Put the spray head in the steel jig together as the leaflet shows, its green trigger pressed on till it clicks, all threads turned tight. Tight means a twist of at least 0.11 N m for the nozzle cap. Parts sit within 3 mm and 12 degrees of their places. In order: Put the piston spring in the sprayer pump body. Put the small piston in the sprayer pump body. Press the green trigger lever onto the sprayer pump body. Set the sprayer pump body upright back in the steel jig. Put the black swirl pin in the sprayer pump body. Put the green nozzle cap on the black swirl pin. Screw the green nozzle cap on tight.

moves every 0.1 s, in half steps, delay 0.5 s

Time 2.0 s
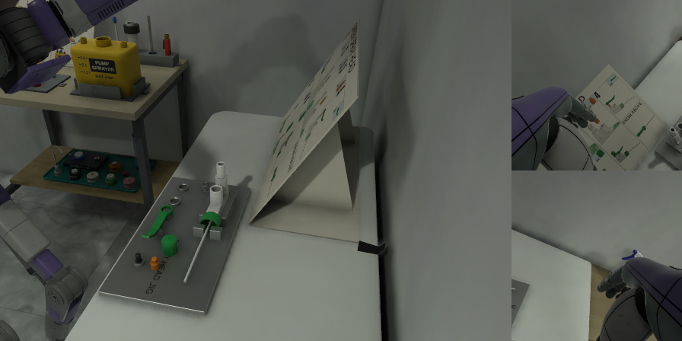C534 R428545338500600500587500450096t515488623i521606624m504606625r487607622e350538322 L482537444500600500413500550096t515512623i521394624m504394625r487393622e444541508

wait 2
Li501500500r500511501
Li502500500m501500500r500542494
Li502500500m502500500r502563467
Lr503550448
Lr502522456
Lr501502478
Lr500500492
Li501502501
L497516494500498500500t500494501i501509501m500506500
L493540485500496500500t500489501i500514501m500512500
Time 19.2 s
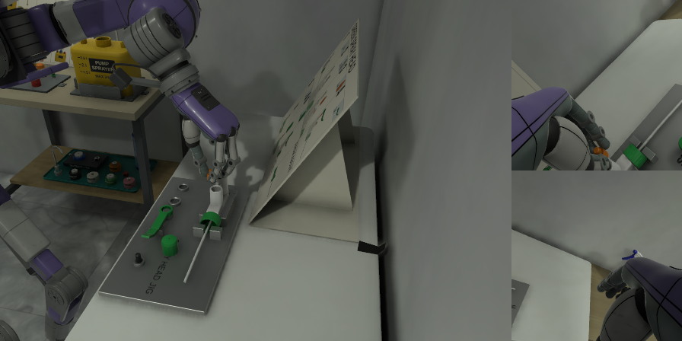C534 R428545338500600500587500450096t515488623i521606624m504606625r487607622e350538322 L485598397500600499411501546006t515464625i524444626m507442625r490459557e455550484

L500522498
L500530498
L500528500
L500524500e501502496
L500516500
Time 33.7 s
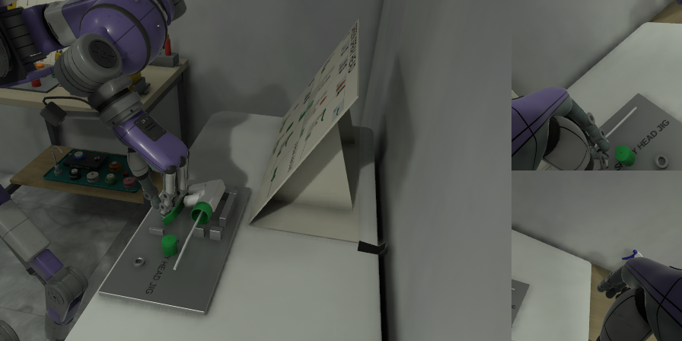C534 R428545338500600500587500450096t515488623i521606624m504606625r487607622e350538322 L468602382500600499407500537000t515462624i524446626m506450626r490459563e454546467

L523486527502498500500
hold
hold
hold
L482500479
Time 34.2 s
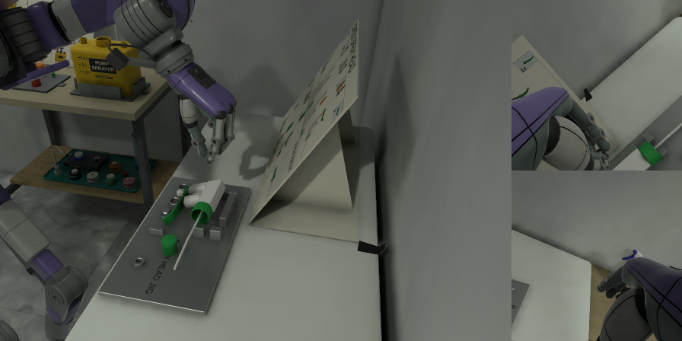C534 R428545338500600500587500450096t515488623i521606624m504606625r487607622e349538322 L484592402500600499407500537000t515462624i524446626m506450626r490459563e453546487

L465500457
L449502435
L443506426e501484431
L441518422e498484425
L441532424e498494425
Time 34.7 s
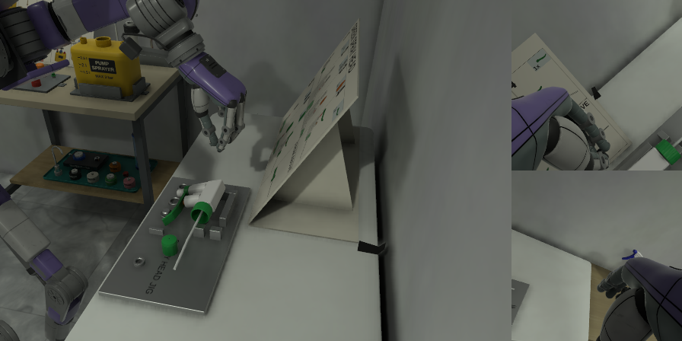C534 R428545338500600500587500450096t515488623i521606624m504606625r487607622e349538322 L487590406500600500407500536000t515462624i524446626m506450626r490459563e453546490

L446548432e500510427
L449558435e499516429
L452560439e497522430
L454558441e493520432
L462550452
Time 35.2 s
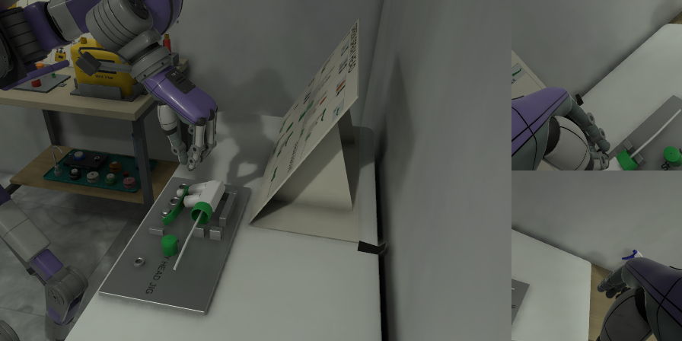C534 R428545338500600500587500450096t515488623i521606624m504606625r487607622e350538322 L475591390500600500407500536000t515462624i524446626m506450626r490459563e453543475

L472538464
L485520480498500500500
Lt500497499
hold
hold
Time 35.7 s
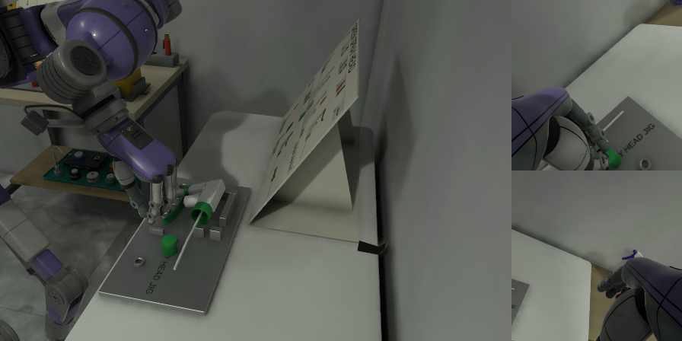C534 R428545338500600500587500450096t515488623i521606624m504606625r487607622e350538322 L462605373500600500407500536000t515462624i524446626m506450626r490459563e452547457

L500514500
L500528500
L500532500
L500522500
L500518500
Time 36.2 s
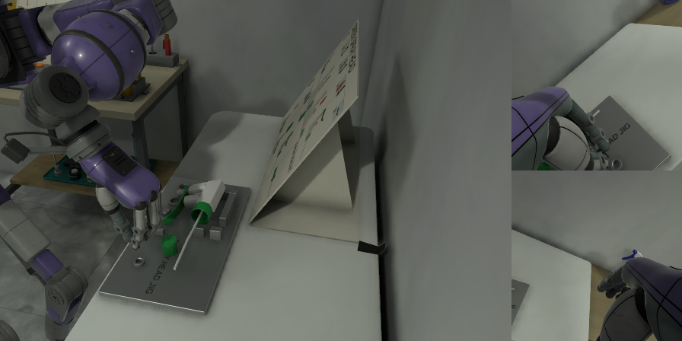C534 R428545338500600500587500450096t515488623i521606624m504606625r487607622e350538322 L458610368500600500407500536000t515461624i524446626m506450626r490459563e452549451

L500512500
L500510500
L500508502
L500506502
L500504500
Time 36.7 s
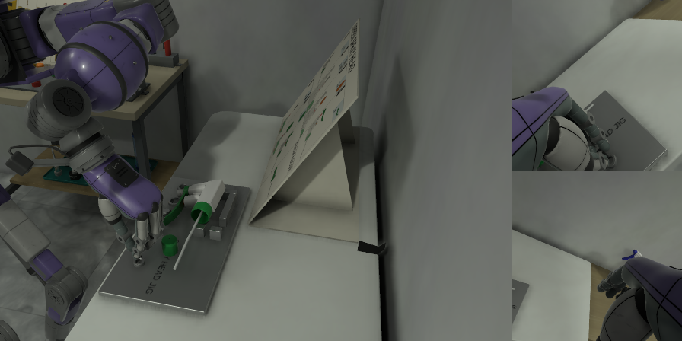C534 R428545338500600500587500450096t515488623i521606624m504606625r487607622e350538322 L458615368500600500407500536000t514462624i524446626m506450626r490459563e452552450

L500504500
hold
L500502500t500499500i500501500m500500499
Lt500501500i500499500m500499500
Lt500502500i500499500m500498500
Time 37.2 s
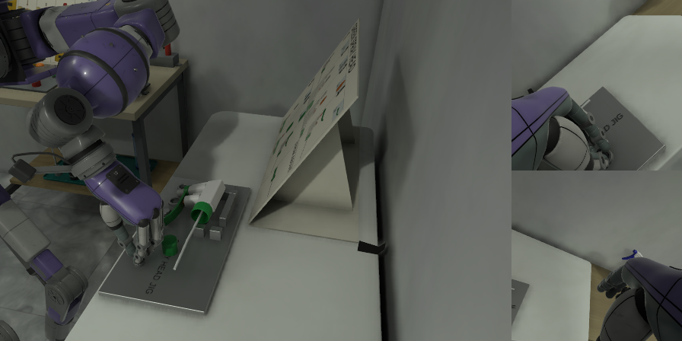C534 R428545338500600500587500450096t515488623i521606624m504606625r487607622e350538322 L458618369500600500407500536000t514462624i524446626m506450626r490459563e453553450

Lt500502500i500498500
Lt500503500i500497500m500497500
Lt500506500i500494499m500492500
Lt500506500i500492499m500486500r500501502
Lt501504500
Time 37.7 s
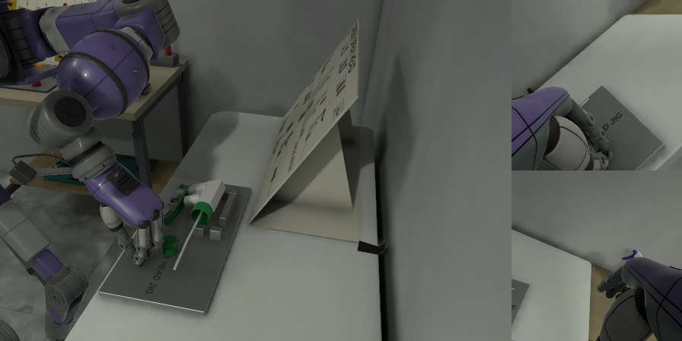C534 R428545338500600500587500450096t515488623i521606624m504606625r487607622e350538322 L458619368500600500407500536000t514462625i524445626m506450625r490459563e453554450

Lt501501500i500498500m500495500r500501502
Lm500501500
Lr500500501
hold
hold
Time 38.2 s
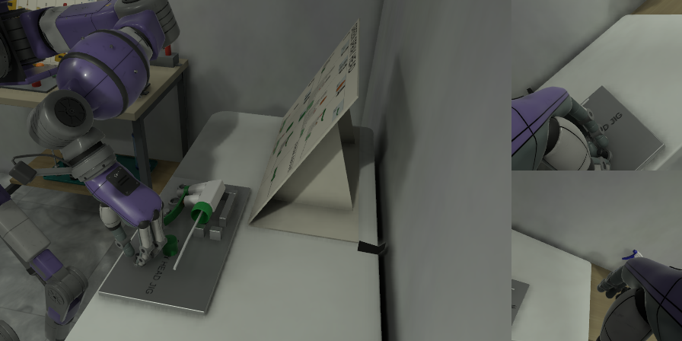C534 R428545338500600500587500450096t515488623i521606624m504606625r487607622e350538322 L458619368500600500407500536013t514468624i524439625m506441625r490459563e453554450

R500496500 L500496500e502508500
R498482500e510498498 L500482500e509528507
R498464502e516488499 L500464500500500498500e509540509
R498450502500500498500e519476503 L502450500e506538509
R500444502e515466506 L502444500e501530504
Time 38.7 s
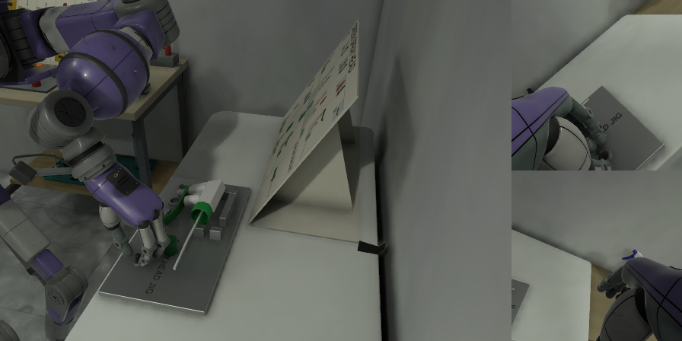C534 R428545338500600500587500450096t515488623i521606624m504606625r487607622e350538322 L458619368500600500407500536017t515469624i524437625m506437625r490460566e453554450

R498446500e511462506 L500446500e496518501
R500452500e507462507 L500452500e492508499
R500460500e505464503 L500460500e489504498
R500458500e503462504 L500460500e487506496
R502460500e503462504 L500460498e483512495
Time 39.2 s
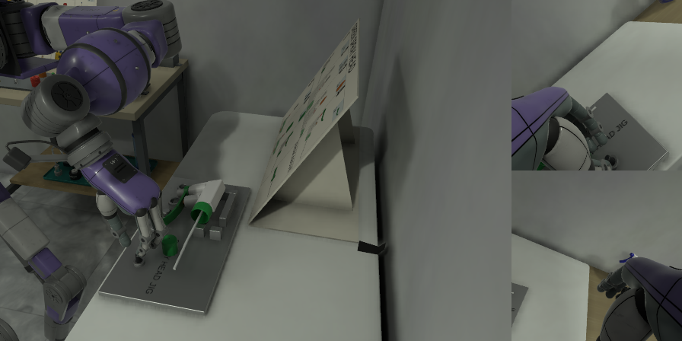C534 R427539338501600500587499450096t515488623i521606624m504606625r487607622e352535322 L458612368501600499407501536017t515469624i524437625m506437625r490460566e454560451

R502472498e500470502 L498474500e479522495
R504488497500500502500e502484500 L498490500500500502500e477534494
R504502497 L500504500e483534495
hold
hold
